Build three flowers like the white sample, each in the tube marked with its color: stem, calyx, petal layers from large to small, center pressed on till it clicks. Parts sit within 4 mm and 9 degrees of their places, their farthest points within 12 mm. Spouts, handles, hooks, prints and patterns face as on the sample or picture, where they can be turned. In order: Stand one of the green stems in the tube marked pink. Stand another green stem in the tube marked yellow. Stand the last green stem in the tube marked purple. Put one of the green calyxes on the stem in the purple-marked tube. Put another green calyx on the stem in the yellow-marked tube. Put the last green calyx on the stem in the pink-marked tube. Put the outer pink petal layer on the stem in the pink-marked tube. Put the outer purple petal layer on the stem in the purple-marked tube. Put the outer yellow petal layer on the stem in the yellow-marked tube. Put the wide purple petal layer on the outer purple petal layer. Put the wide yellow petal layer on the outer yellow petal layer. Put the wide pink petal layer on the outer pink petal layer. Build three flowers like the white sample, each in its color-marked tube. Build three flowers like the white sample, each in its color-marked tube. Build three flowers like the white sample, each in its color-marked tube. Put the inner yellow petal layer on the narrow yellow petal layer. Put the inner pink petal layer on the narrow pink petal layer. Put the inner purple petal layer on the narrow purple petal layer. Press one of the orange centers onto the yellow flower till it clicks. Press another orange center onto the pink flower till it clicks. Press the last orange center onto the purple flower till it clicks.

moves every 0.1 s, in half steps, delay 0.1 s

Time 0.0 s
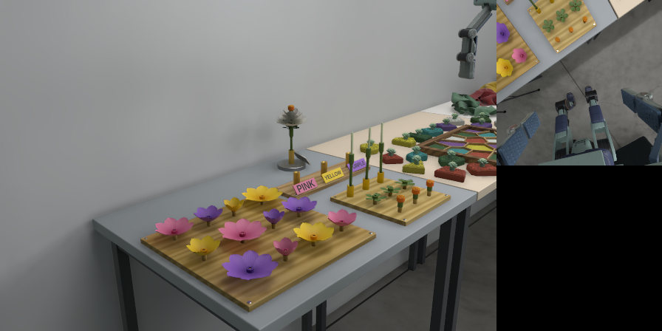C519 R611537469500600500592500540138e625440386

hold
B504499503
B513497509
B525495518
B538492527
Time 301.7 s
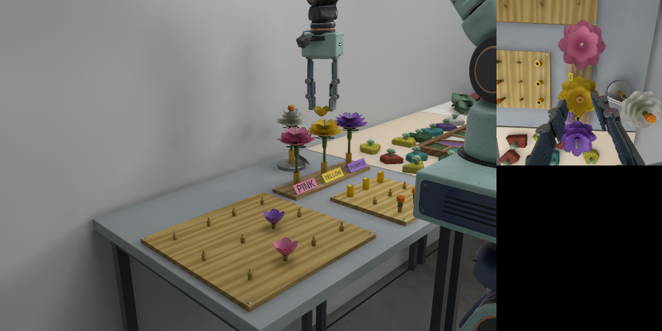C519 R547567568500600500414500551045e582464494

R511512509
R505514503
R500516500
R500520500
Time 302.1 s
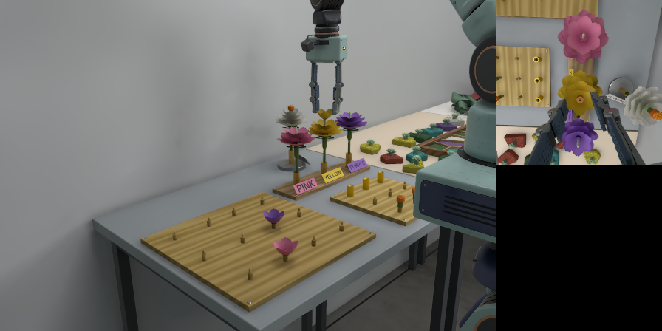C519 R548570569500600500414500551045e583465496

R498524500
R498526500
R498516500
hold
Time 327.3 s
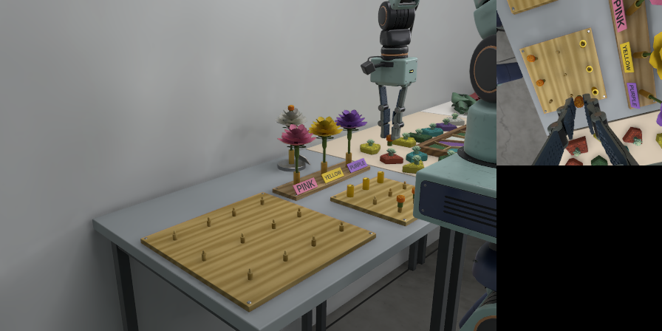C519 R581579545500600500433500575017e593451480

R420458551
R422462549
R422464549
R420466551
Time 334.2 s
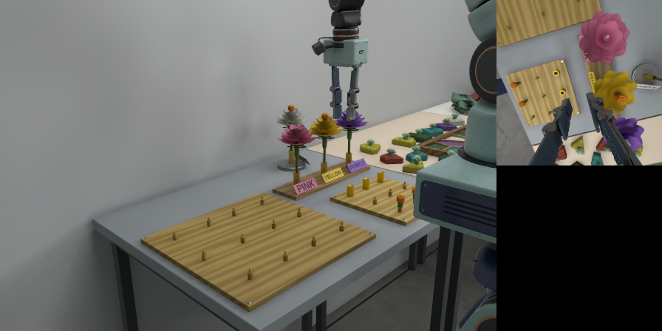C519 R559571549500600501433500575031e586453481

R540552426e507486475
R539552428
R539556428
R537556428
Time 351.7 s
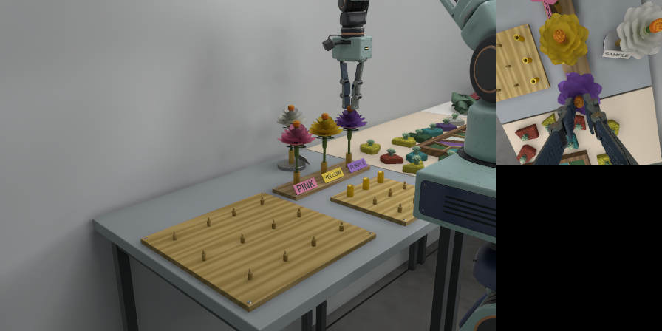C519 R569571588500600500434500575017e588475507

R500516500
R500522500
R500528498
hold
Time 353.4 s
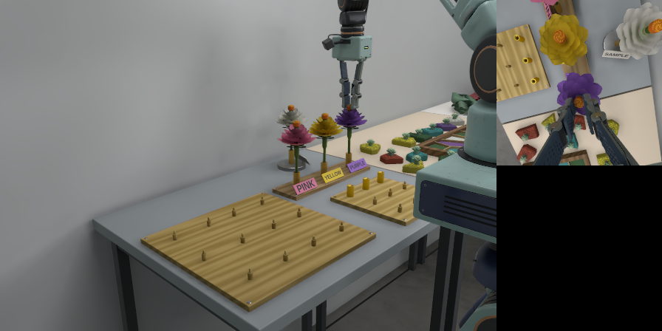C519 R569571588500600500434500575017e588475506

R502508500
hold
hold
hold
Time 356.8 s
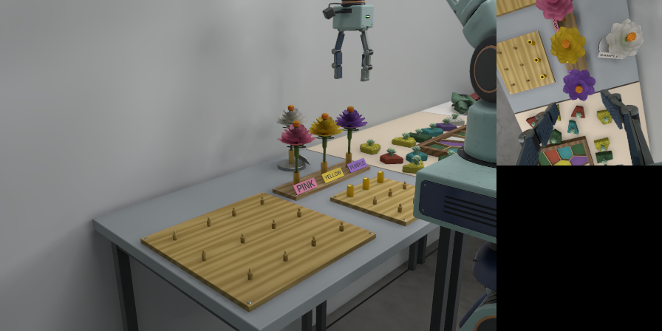C519 R569551588500600500434500575080e589471503

hold
hold
hold
hold
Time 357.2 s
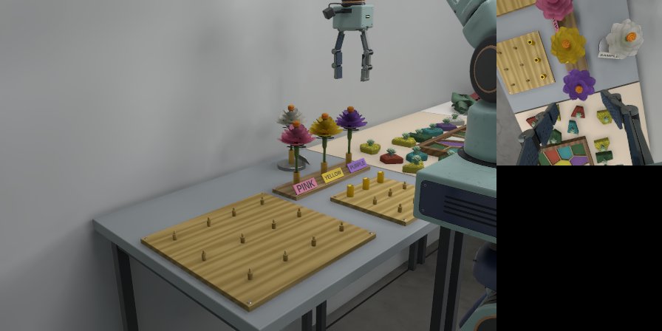C519 R569551588500600500434500575080e589471503

done
